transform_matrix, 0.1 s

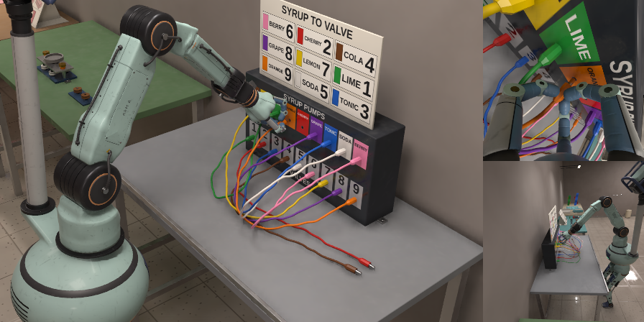R 639 60 205, 70 -10 -70, 31 -85 43, 10, tips 0 -15 133, 8 5 128, -12 9 133. Base. Camera -477 -1204 1101, 52 68 -52, 79 -61 0
matrix: 0.638 0.311 0.704 0.639 0.523 -0.846 -0.101 0.060 0.565 0.433 -0.703 0.205; gripper: 0.010; thumb: 0.000 -0.015 0.133; index: 0.008 0.005 0.128; middle: -0.012 0.009 0.133
base: 0.000 0.000 0.000

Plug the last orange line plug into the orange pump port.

matrix: 0.638 0.310 0.705 0.643 0.523 -0.846 -0.102 0.060 0.565 0.434 -0.702 0.205; gripper: 0.000; thumb: 0.000 -0.008 0.128; index: 0.004 0.003 0.127; middle: -0.002 0.001 0.126
